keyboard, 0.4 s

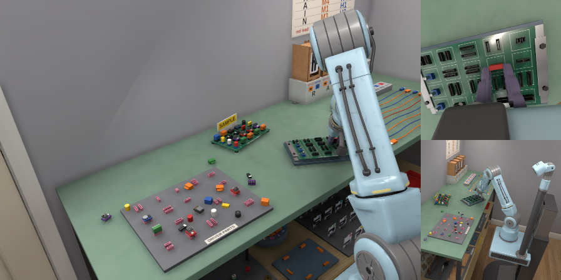R 353 539 949, -2 87 50, 100 -1 5, 18. Base. Camera 577, -4 47 88, 100 8 0

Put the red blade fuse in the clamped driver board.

> r3 s1 z10
